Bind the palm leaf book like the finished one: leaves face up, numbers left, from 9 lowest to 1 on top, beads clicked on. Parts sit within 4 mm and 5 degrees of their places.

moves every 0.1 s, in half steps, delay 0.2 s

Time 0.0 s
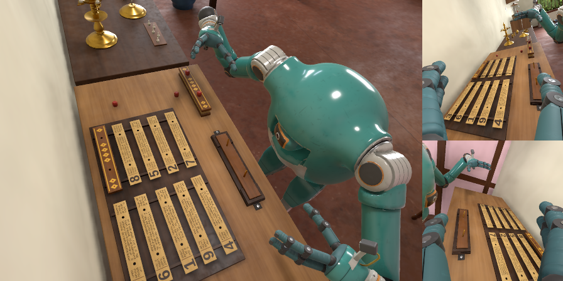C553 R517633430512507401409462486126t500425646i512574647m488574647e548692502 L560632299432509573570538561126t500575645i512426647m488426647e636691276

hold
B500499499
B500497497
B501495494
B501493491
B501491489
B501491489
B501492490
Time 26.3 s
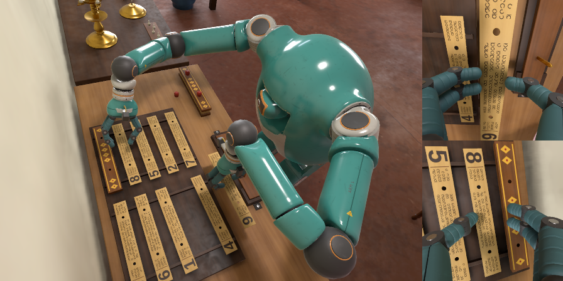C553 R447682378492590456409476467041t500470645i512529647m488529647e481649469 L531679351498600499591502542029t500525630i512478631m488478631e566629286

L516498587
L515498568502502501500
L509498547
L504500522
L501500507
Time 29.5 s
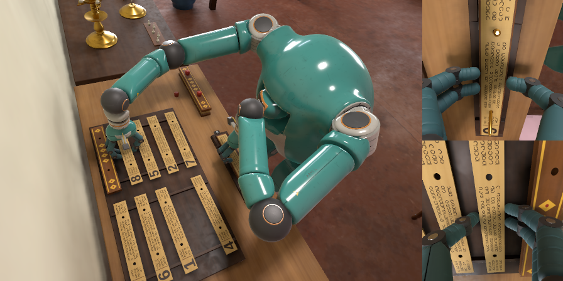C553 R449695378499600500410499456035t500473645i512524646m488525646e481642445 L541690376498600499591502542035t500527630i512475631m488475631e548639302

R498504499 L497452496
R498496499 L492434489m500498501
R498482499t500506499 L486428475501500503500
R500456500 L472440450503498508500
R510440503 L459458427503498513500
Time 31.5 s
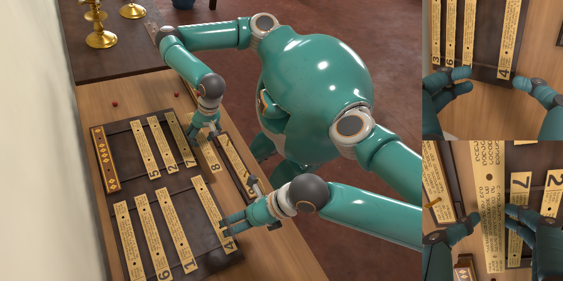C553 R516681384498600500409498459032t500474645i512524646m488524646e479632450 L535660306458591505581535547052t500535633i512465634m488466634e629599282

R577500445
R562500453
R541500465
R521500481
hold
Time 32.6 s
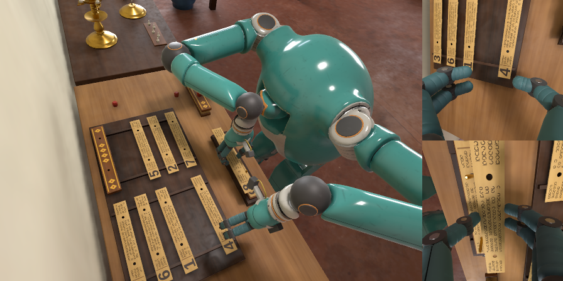C553 R538681369499600499408498460032t500474645i512524646m488524646e487629424 L535660306458591505581535547055t500536634i512464635m488465635e630598283

Lt500527506i500471505m500471505
Lt500520500
Lt500509499
hold
hold
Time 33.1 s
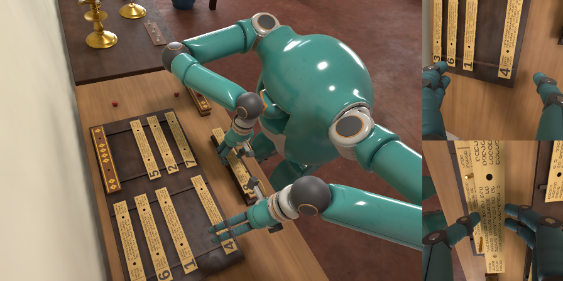C553 R538681369499600499408498460032t500474645i512524646m488524646e487629424 L535660306458591505581535547126t500571646i512427647m488427647e630598283

R513496505 L480506503502500501500t500489500i500508500m500509500
R528494512 L457514505504500500500t500488500i500512500m500512500
R530498511 L435522505507502499500t500489500i500511500m500511500
R527504509498498499500 L420526507507502499500t500492499i500510499m500510499
R515508505 L410528508508502497500t500493500i500511500m500510500
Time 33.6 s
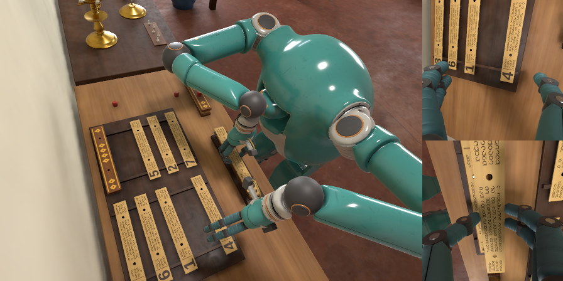C553 R541680371499600499408498460032t500474645i512524646m488524646e488629423 L530662307458591507581534548116t500567646i512433647m488433647e625603280

R505512503 L410528510508502497500t500494500i500511500m500511500
R500514500 L410528510507502499500t500494500i500512500m500511500
R500516500 L410528510507502499500t500494500i500511500m500511500
R500522500 L410528510507502499500t500493500i500511500m500511500e414540515
R500530500 L410530508507502499500t500492500i500512500m500511500e418534521
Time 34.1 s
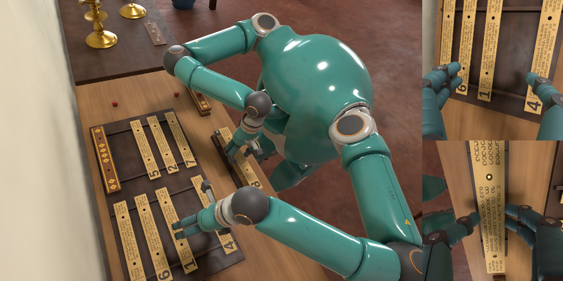C553 R544683372499600498409498459032t500474645i512524646m488524646e489630421 L506669309460590515583528548090t500556646i512449647m488449647e600623275

R500532500 L415534508506502501500t500492500i500512500m500512500
R498528499 L426538509t500492500i500512500m500512500
R500518500 L443536507502500501500t500491500i500505500m500505500
R500506500 L462528503t500491500i500505500m500505500
L481514502t500489500m500503500
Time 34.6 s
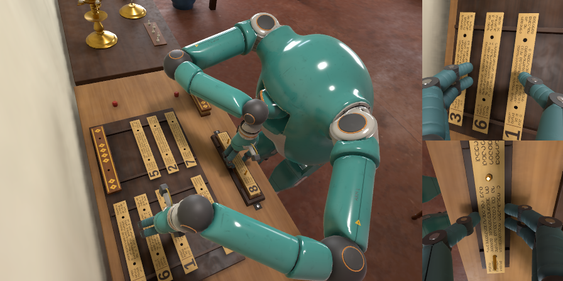C553 R544690372499600498409498459032t500474645i512524646m488524646e489635422 L483678311462590522584524548063t500545646i512466647m488465647e577634281

Lt500499499m500503499
Lt500496499i500505499m500506499
Lt500498500i500501500m500501500
Lt500494500i500503500m500502500
Rt500504499 Lt500497500i500499500m500499500
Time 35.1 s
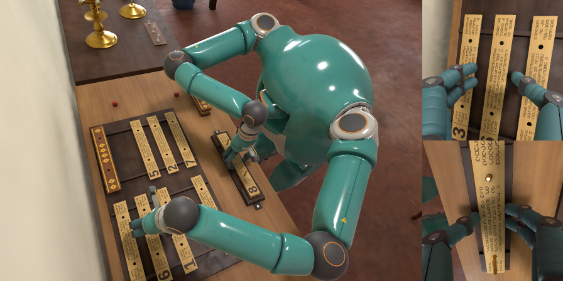C553 R544691372499600498409498459032t500474645i512524646m488524646e489635422 L478681312461590522584524548048t500536645i512471647m488471646e573636284

R500498500t500501500i500499500m500499500 Li500501500m500501500
Rt500499500i500501500m500501500 Lt500498500i500498500m500499500
R500498500t500498500i500502500m500502500
R500494500t500497500i500504500m500504500 Lt500499500
R500476500
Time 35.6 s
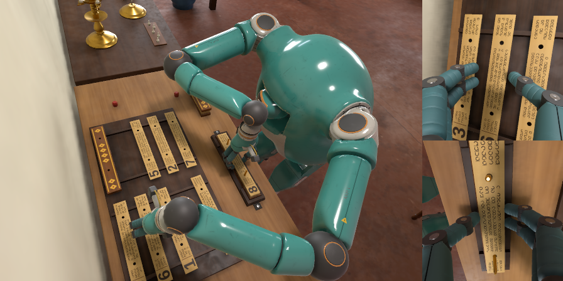C553 R544690372499600498409498459034t500473645i512524647m488524646e489635422 L478681312461590522584524548042t500531645i512472647m488472646e573636283

R499458502i500503500
R489446512497502501500t500499500
R475444523494502499500t500499500m500501500
R452466541487500498500i500501500
R433490553483500498500
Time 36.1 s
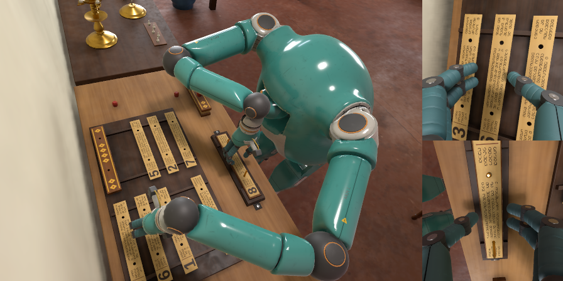C553 R543682373499600497408498460040t500471645i512528647m488528646e488630423 L478681312461589522584524548042t500530645i512471647m488471646e573636283

R423500559481502497500
R420500556480502499500
R418500550480502499500
R415502544480502499500
R411504533480500499500
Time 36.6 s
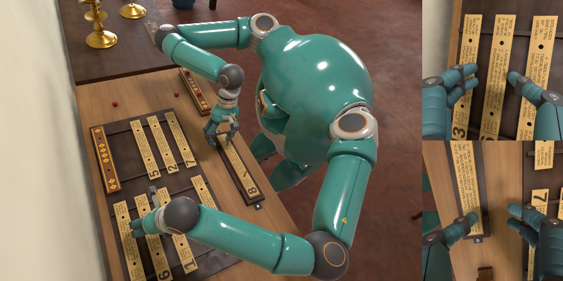C553 R523678387501598479408493462042t500470645i512529647m488529646e477631462 L478681312461589522584524548042t500530645i512471647m488471646e573636283

R409506521480500499500
R415520517483502498500
R426534521487502498500e524508575
R447536520e518502549
R468528515497500501500e511504531
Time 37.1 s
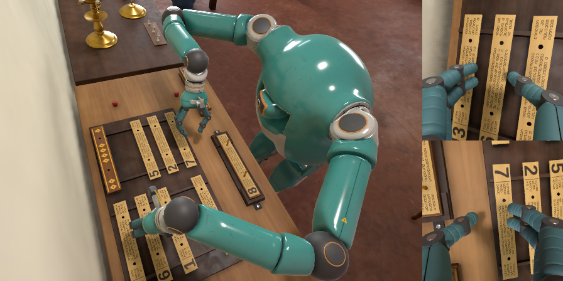C553 R502680394503593464407489465042t500470645i512529647m488529646e481633487 L478681312461589522584524548042t500530645i512471647m488471646e573636283

R485516508
hold
R500500500
hold
hold
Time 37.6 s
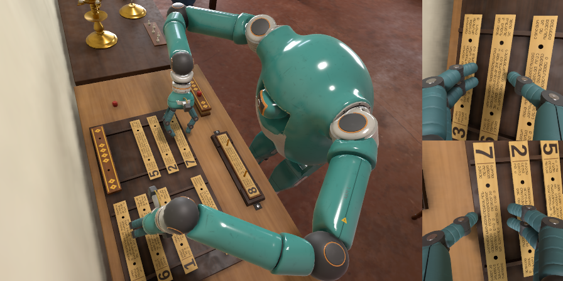C553 R494686397503592461407488465042t500470645i512529647m488529646e484634494 L478681312461590522584524548042t500530645i512471647m488471646e573636283

R501502498506500501500
R501502498514500503500
R500502496521498502500
R500504496528498503500
R502506496532498503500
R502506496531498505500
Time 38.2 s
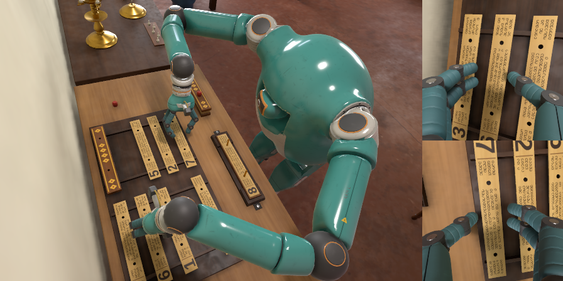C553 R494687397502596473408491463042t500470645i512529647m488529646e482634489 L478681312461590522584524548042t500530645i512471647m488471646e573636284

R500508496529498504500
R499512497525498504500
R498520499514498503500
R500526500504500500500
R500526500
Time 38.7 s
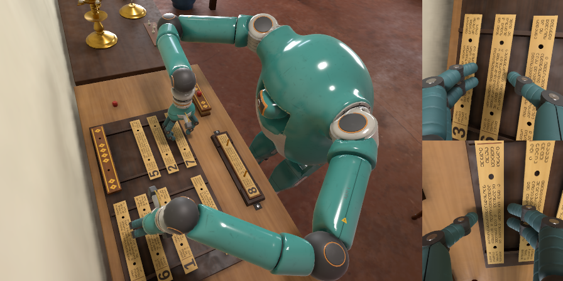C553 R494690397498600498409498459042t500470645i512529647m488529646e478633471 L478681312461590522584524548042t500530645i512471647m488471646e573636284

R500522500500500500500
R500512500
hold
hold
R500502500
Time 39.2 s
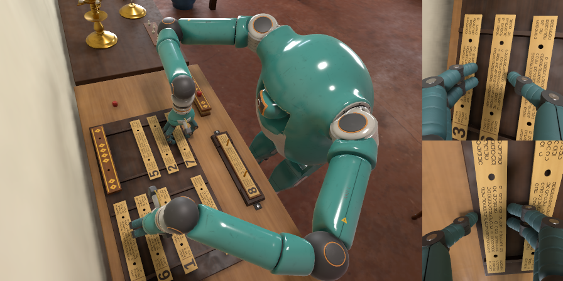C553 R494695397498600499409498459041t500470645i512529647m488528646e478636470 L478681312461590522584524548042t500530645i512471647m488471646e573636284

R500504500m500501500
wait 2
Rt500505500i500495500m500496500
hold
Rt500505500
Rt500504500i500496500m500496500
Rt500503499i500498500m500499500
Rt500506498i500496499m500497499
R500498500
R500488500i500496499m500497499
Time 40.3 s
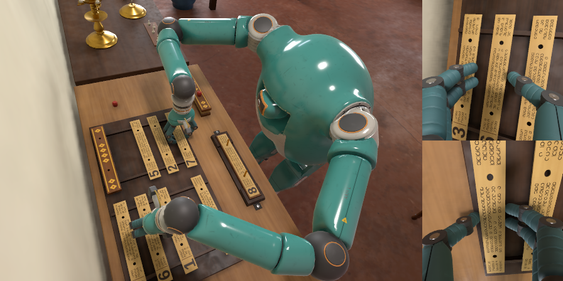C553 R494695397498600499409498459034t500474645i512525647m488525646e478636470 L478681312461590522584524548042t500530645i512471647m488471646e573636283

R498470499m500497500
R500454500
R517446502
R542446501
R568460494
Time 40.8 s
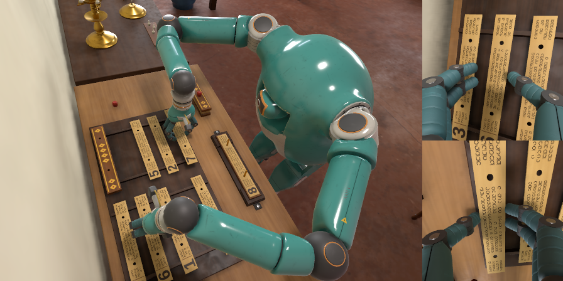C553 R494689397498600499409498459032t500475645i512525646m488525646e478633470 L478681312461590522584524548042t500530645i512471647m488471646e573636283

R587480484
R591494470
R586500459
R580500444
R576500435
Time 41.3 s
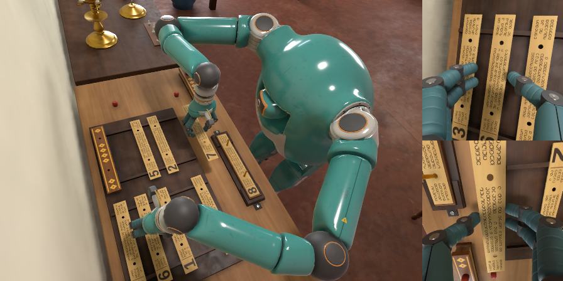C553 R512680394498600499409498459032t500475645i512525646m488525646e477630459 L478681312461590522584524548042t500530645i512471647m488471646e573636284

R567498431
R559500429
R548500437
R536500451
R522500471
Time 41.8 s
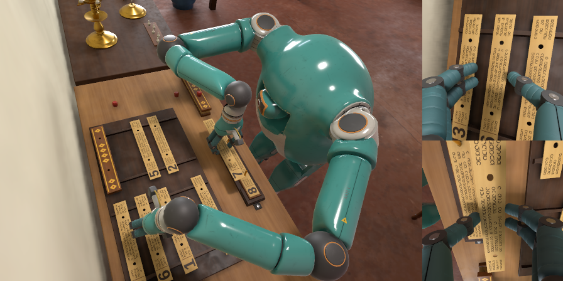C553 R532680376498600500409498459032t500475645i512525646m488525646e484630432 L478681312461590522584524548042t500530645i512471647m488471646e573636283

R509500487
hold
hold
R516504508501498498500 L500502500496500494500
R531506514 L497504501491502487500
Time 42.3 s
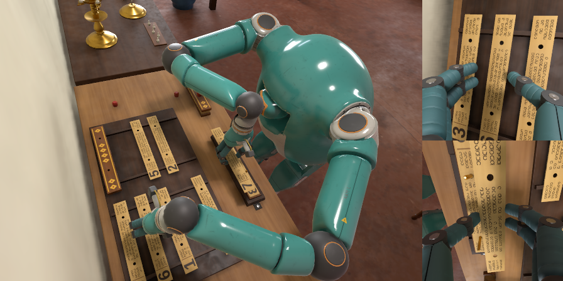C553 R537680369498600499409498459032t500475645i512525646m488525646e488630423 L478681312461590522584524548042t500530645i512471647m488471646e573636284

R535506515502500501500 L496506503486502479500
R528506512 L497506501484502474500
R517510506502500501500 L497508501481504470500
R505512503 L497508501481504472500
R500514500t500504500m500496499 L496508503481504475500
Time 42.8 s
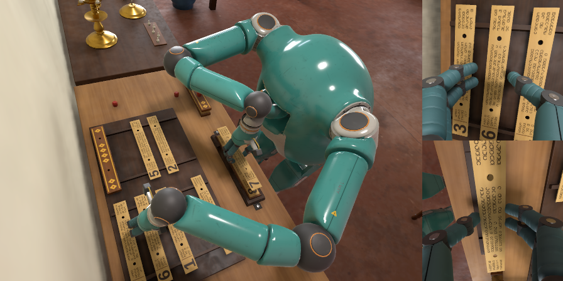C553 R544681372498600500409498459032t500475645i512525646m488525646e489631421 L477683312475596514588516546042t500530645i512471647m488471646e564634288

R500516500 L497510501483502476500
R500522500 L499520502489502483500
R500528500 L500530500
R500530500 L500532500498500499500
R500526500 L500524500
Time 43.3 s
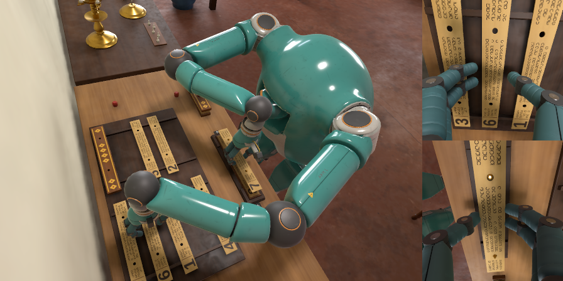C553 R544685372498600501409498459032t500475646i512525646m488524646e490633420 L477686312498600500591502542042t500530645i512471647m488471646e552631297

R500516500 L500512500
hold
hold
hold
R498498499t500503499i500498499m500498499 Lt500495500i500505500m500505500
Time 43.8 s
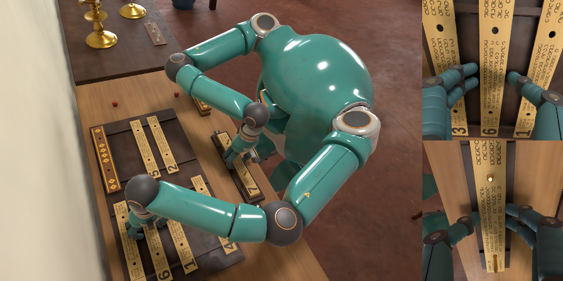C553 R545691372498600501409498459032t500475646i512525646m488524646e490637421 L477691312498600499591502542042t500530645i512471646m488471646e551633298

Rt500501500i500499500m500499500
R500496500t500498500i500502500m500502500
R500492500t500497500i500503500m500503500 Lt500495500i500504500m500503500
R500476500t500496500i500504500m500504500 L500504500t500497500i500502500
R497458501t500496500 Lt500494499i500503499m500504499
R483446507496500500500
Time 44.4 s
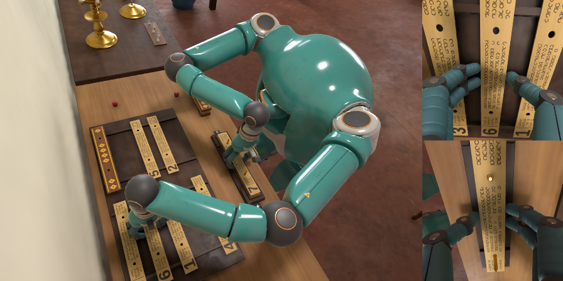C553 R545690372498600501409498459036t500473646i512526646m488526646e490636421 L477691312498600499591502542035t500527645i512475646m488475647e551633298

R464446518493500501500t500499500 L500502500t500494498i500504499m500504499
R438464529488500501500 L498492499m500504499
R417488536484502501500 L500478500
R408498539482502500500 L501454503t500495499
R408500536481500502500 L508440506
